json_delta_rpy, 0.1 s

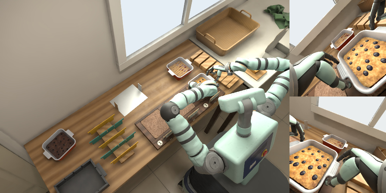R 494 -233 75, 3 44 -90, 100 -1 3, 41, tips 13 2 105, 12 73 106, 5 37 55. L 493 -65 74, 3 -7 -100, -100 1 -3, 40, tips 16 -2 105, 16 -73 106, 5 -37 56. Base. Camera 97 646 1217, 41 -34 -85, -64 -77 0

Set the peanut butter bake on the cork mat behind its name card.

{"right": {"position": {"x": 0.1, "y": 0.4, "z": 1.0}, "middle": {"middle_x": 0.0, "middle_y": -0.1, "middle_z": 2.5}}, "left": {"position": {"x": -0.2, "y": 0.1, "z": 1.1}, "grip": 0.49, "middle": {"middle_x": 0.0, "middle_y": 0.0, "middle_z": 1.4}}}
